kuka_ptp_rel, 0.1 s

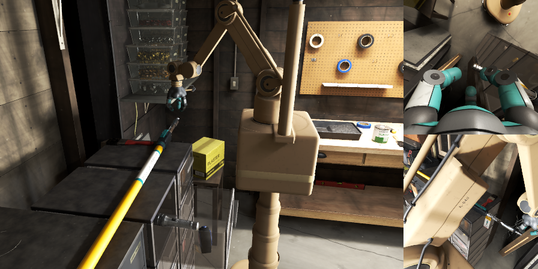R joints 22 38 142 0 90 -115, 525 -195 1308, 0 0 -100, -6 100 0, 38, tips 0 -29 120, 25 15 120, -25 14 119. Torso joints 510. Camera 106 1333 1767, 17 -91 -37, -98 -18 -1

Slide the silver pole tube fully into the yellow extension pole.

PTP_REL {A1 -0.02, A2 0.96, A3 0.94, A4 0.00, A5 0.01, A6 0.02}
GRIP(38.0)
